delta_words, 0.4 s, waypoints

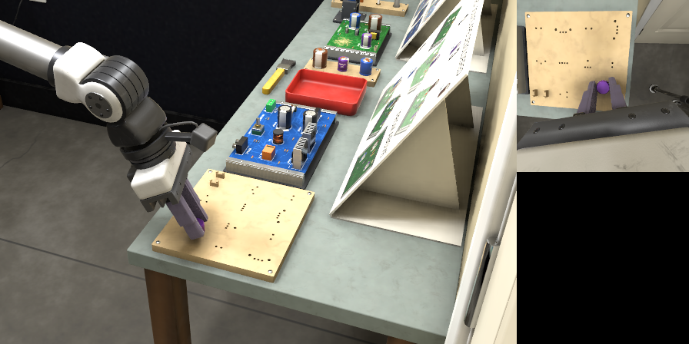R -84 578 689, 40 91 -4, -9 0 -100, 23. Base. Camera 612, 0 58 81, 100 -1 0

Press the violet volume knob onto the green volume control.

R right 12 up 47 away 36 ccw 4 close 22 B500500500
